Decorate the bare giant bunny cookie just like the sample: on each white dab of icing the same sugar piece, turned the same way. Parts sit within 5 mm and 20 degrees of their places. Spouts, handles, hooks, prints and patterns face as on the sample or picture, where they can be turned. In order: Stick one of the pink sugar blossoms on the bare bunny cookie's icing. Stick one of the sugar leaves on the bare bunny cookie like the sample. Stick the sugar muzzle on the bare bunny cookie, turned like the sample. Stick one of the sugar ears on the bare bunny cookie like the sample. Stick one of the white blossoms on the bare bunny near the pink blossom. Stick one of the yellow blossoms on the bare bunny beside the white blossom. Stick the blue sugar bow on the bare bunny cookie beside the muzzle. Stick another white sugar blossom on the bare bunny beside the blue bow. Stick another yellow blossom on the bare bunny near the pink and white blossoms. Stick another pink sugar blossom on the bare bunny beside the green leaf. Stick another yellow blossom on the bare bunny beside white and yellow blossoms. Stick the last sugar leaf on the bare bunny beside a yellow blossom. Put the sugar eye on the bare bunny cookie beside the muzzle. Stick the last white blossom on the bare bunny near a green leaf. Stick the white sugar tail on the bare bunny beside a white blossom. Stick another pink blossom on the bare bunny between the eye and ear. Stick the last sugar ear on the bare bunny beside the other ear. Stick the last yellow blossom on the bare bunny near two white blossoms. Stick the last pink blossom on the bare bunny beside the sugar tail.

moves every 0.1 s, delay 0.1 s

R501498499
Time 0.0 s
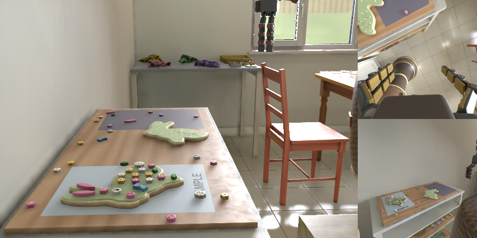C514 R578523571500600499534500594132e620377513

B502499500
B507498500
B514496500
B521493500
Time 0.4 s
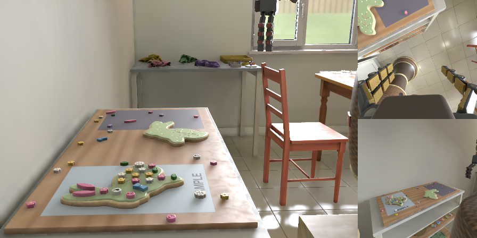C514 R577523572500600499534500594132e619377514

B527491500
B532489500
R501499499 B536488500
R502498498 B539487500
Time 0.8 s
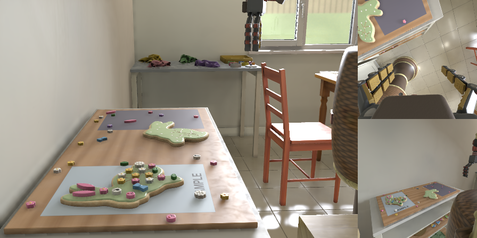C514 R566523580501600499534500594132e610377521

B541487500
B541486500
B539487500
B536488500
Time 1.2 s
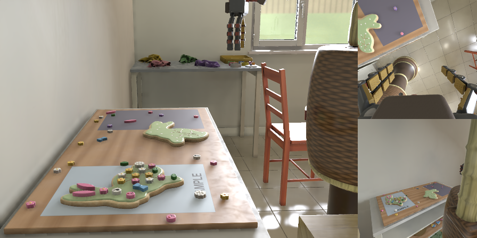C514 R553523590501600499534501594132e597377532

B532489500
B528491500
B522493500
B515495500
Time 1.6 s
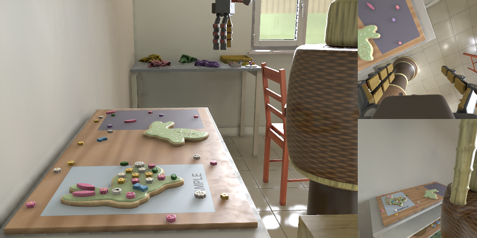C514 R543523599501600499534501594132e586377540

hold
hold
hold
hold
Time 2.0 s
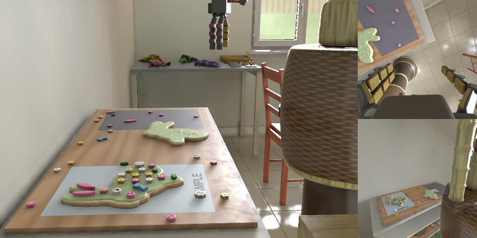C514 R541523600501600499534501594132e583377543

hold
R497504498500499500460
R495509494501499500460
R491519488501497500460
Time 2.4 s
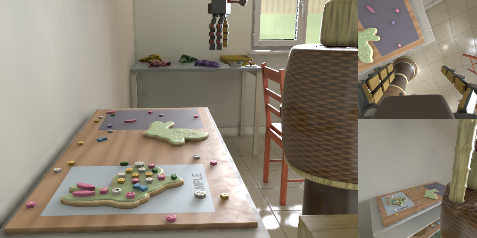C514 R540524600500600499534501594132e582377543

R486527484501496501500
R481536481500495501500
R478540480500494501460
R478543478500494500460
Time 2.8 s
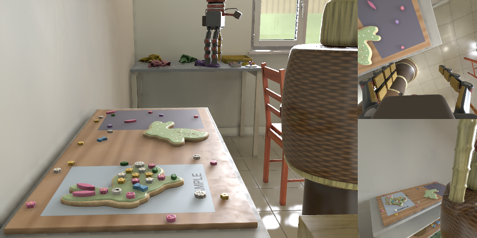C514 R535535595500600500529500596122e576382546

R478543478500494500460
R478543478500493501460
R478542478500493501460
R480538480500494501460
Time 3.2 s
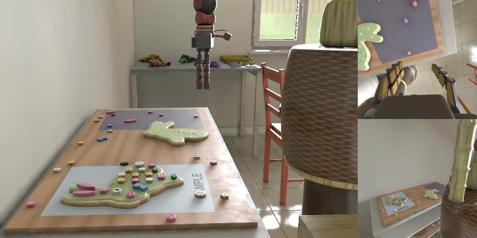C514 R525553587501600500520500598085e563393549

R483533483500495501460
R488523487500497501460
R493513492500498501468
R497505496
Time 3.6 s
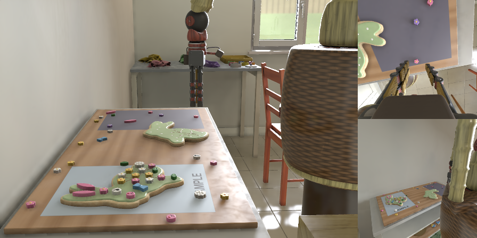C514 R518567580501600500514500599049e553404550

hold
hold
hold
hold
hold
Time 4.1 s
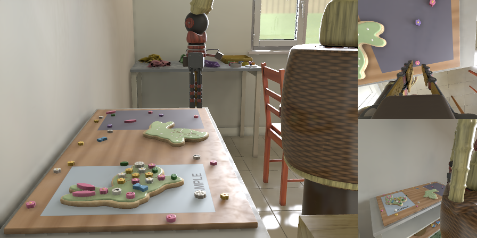C514 R517569579501600500513500599026e552405550

hold
R501497499
R501496499
hold
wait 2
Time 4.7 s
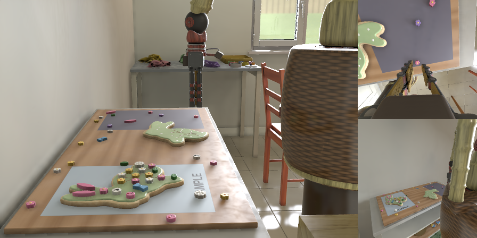C514 R517569579501600500513500599026e553405550

R501500499
R500502499
R500504499
R500505499501500501500
R500504500
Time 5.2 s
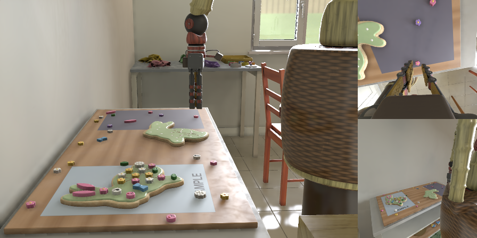C514 R517570579501600500513500599026e552406550

R500504499
R500504500
R500504499
R500504500
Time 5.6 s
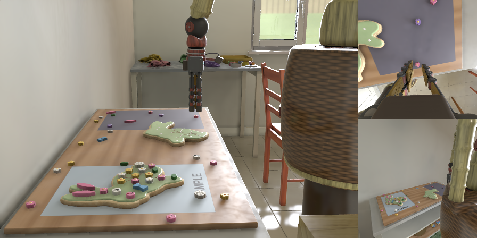C514 R517573579500600500513500599026e551408551

R501504499
R502505499
R501504499
R501504499
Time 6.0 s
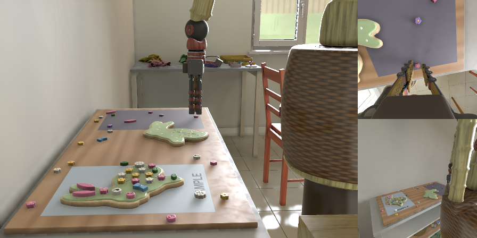C514 R517575579500600500513500599026e550409552

R500504499
R501504499
R500504500
R501504500
